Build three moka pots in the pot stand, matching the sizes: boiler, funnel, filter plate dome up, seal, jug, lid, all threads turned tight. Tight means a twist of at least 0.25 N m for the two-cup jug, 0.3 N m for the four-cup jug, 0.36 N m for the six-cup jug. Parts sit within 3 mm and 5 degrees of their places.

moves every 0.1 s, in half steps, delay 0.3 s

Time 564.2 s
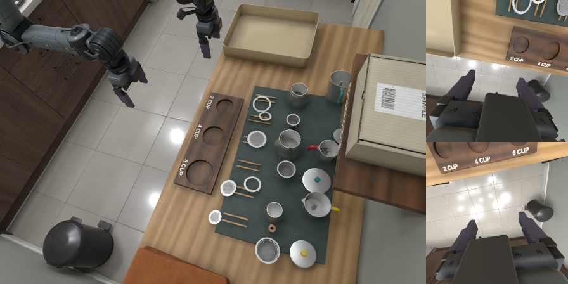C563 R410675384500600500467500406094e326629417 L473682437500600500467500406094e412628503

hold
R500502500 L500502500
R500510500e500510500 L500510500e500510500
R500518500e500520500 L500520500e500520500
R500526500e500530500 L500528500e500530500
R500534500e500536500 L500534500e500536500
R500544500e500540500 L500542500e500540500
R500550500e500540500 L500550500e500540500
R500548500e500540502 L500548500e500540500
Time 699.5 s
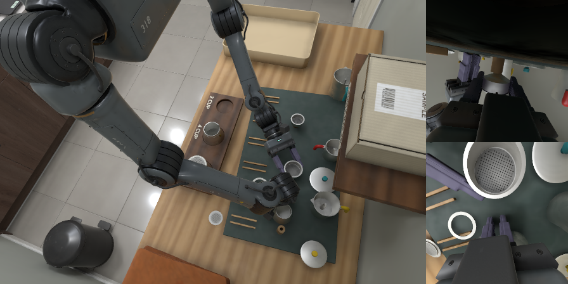C563 R528740308507598516592500460016e446647306 L540729326537528411592500538056e491647428

hold
hold
hold
hold
hold
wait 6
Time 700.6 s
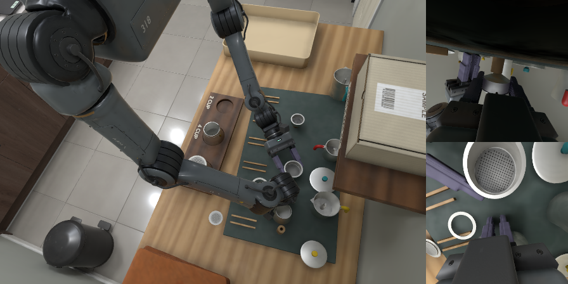C563 R528740308507598516592500460016e446647306 L540729326537527411592500539056e491647428

hold
hold
hold
hold
hold
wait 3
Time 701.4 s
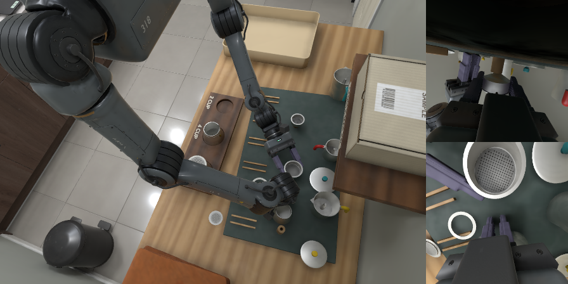C563 R528740308507598516592500460016e446647306 L540729326537527411592500539056e491647428

hold
hold
hold
hold
hold
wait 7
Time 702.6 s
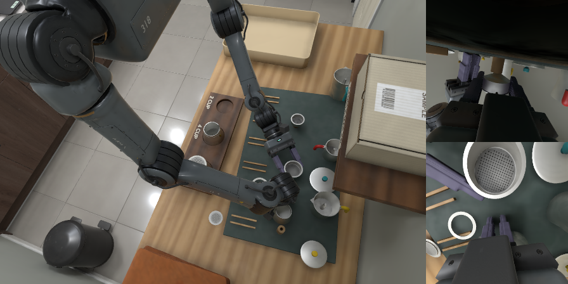C563 R528740308507598516592500460016e446647306 L540729326537527411592500539056e491647428

hold
hold
hold
L500486490495504497500
L500484490493504497500
L500484490493504497500
L500482490491504495500
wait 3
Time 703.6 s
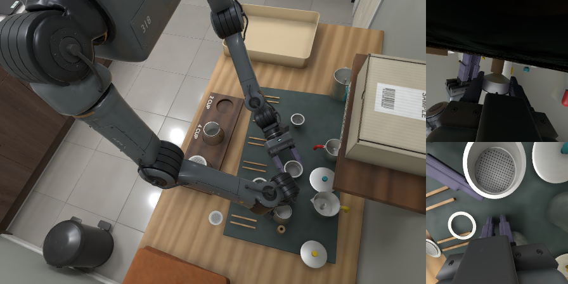C563 R528740308507598516592500460016e446647306 L540729326537526411592500539056e491647428

hold
hold
hold
hold
hold
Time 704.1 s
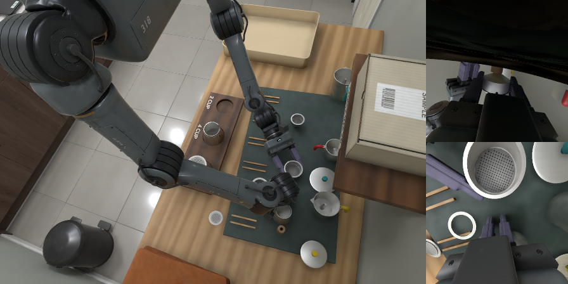C563 R528740308507598516592500460016e446647306 L540729326537524410592500538056e490647427

hold
hold
hold
hold
hold
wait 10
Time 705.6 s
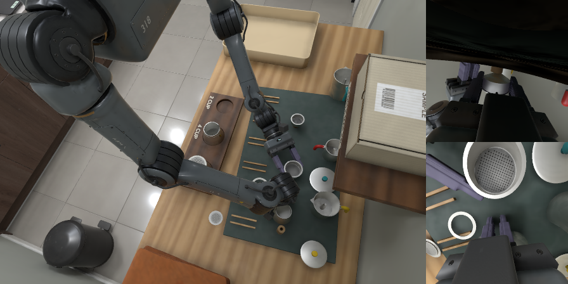C563 R528740308507598516592500461016e446647306 L540728326537524410592500538056e490647427

hold
hold
hold
hold
hold
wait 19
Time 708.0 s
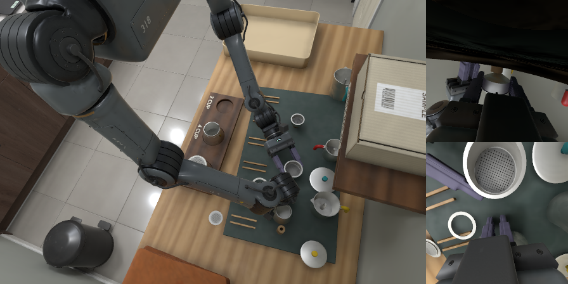C563 R528740308507598516592500461016e446647306 L540728326537524410592500538056e491647427

hold
hold
hold
hold
hold
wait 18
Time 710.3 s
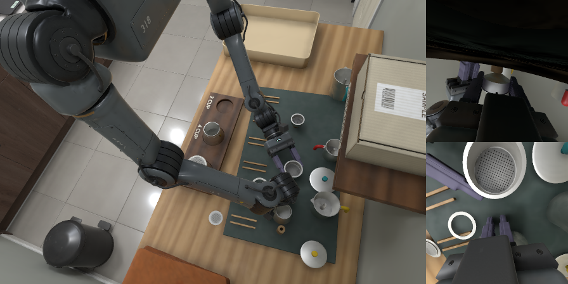C563 R528740308507598516592500460016e446647306 L540728326537524410592500538056e490647427

hold
hold
hold
hold
hold
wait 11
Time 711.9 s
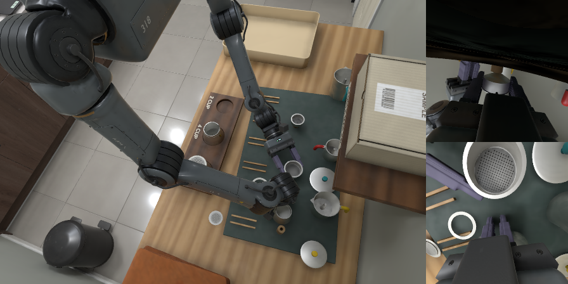C563 R528740308507598516592500460016e446647306 L540728326537524410592500538056e490647427

hold
hold
hold
hold
hold
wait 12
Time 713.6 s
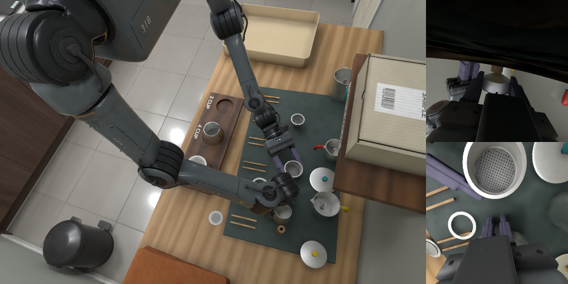C563 R528740308507598516592500460016e446647306 L540728326537524410592500538056e490647427

hold
hold
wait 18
L502484488493504497500
hold
L502482488493502497500
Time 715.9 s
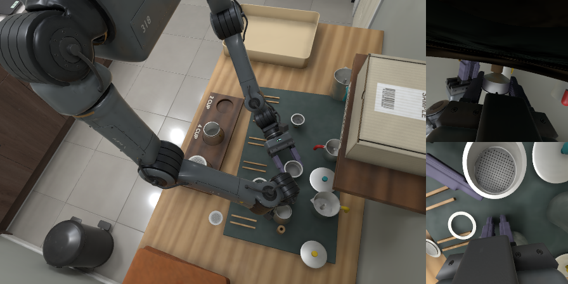C563 R528740308507598516592500460016e446647306 L540728326537524410592500538056e490647427

hold
hold
hold
hold
hold
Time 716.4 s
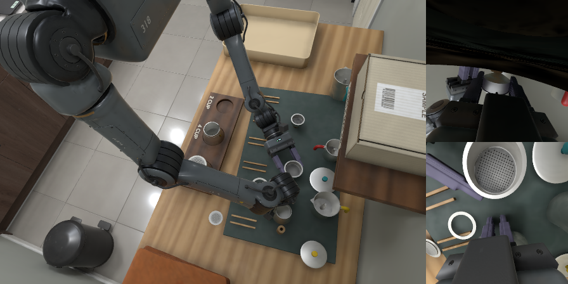C563 R528740308507598516592500460016e446647306 L540728326537522410592500538056e490647426

hold
L500484488495504497500
hold
hold
hold
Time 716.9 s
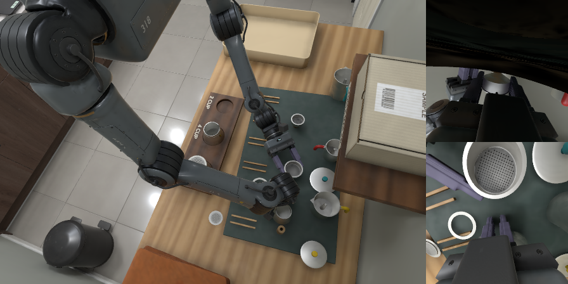C563 R528740308507598516592500460016e446647306 L540728326537522410592500538056e490647425

L500484490
hold
hold
hold
hold
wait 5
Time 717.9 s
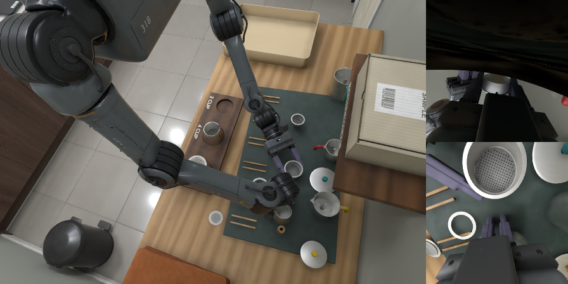C563 R528740308507598516592500460016e446647306 L540728326538522410592500539056e490647425

hold
hold
hold
hold
hold
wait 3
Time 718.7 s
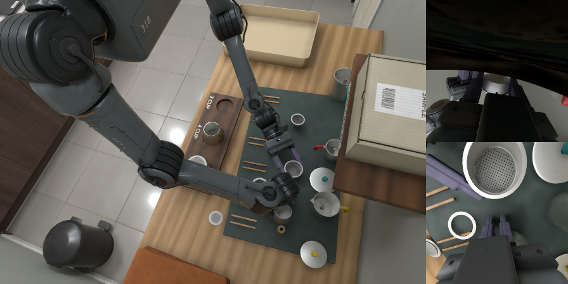C563 R528740308507598516592500460016e446647306 L540728326538522410592500539056e490647425

hold
hold
hold
hold
hold
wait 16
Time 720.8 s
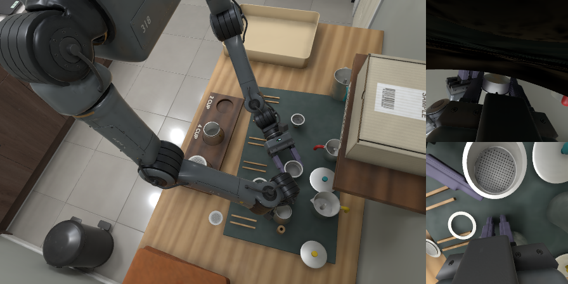C563 R528740308507598516592500461016e446647306 L540728326538521410592500539056e490647425

hold
hold
hold
hold
hold
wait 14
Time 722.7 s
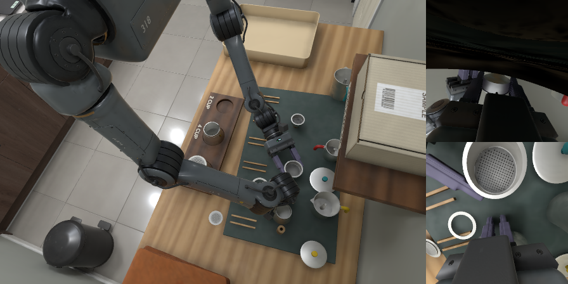C563 R528740308507598516592500461016e446647306 L540728326538521410592500539056e490647425

hold
hold
hold
hold
hold
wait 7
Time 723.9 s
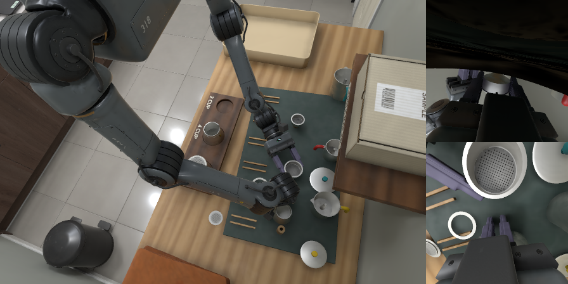C563 R528740308507598516592500461016e446647306 L540728326537521410592500538056e490647425

hold
hold
hold
hold
hold
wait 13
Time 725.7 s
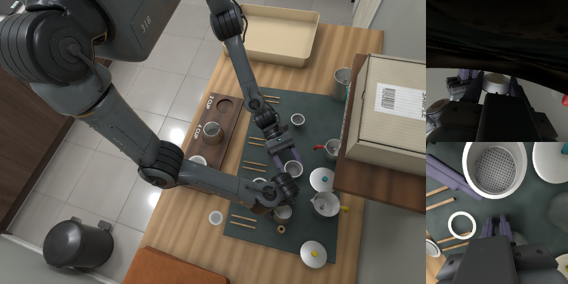C563 R528740308507598516592500461016e446647306 L540728326538521410592500539056e490647425

hold
hold
hold
hold
hold
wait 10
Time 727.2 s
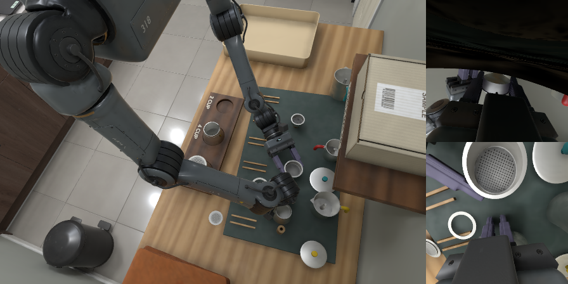C563 R528740308507598516592500461016e446647306 L540728326538521410592500539056e490647425

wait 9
L500484490
L500484490496504499500
hold
L500484490493504497500
hold
hold
hold
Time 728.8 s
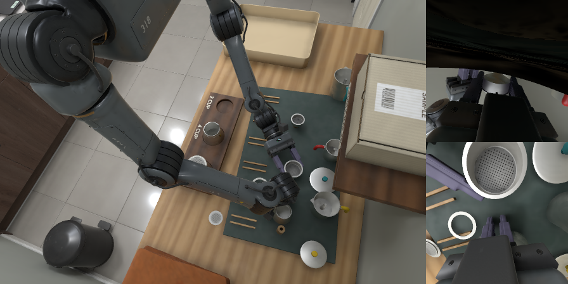C563 R528740308507598516592500461016e446647306 L540728326538521410592500539056e490647424

L500484490
hold
hold
hold
hold
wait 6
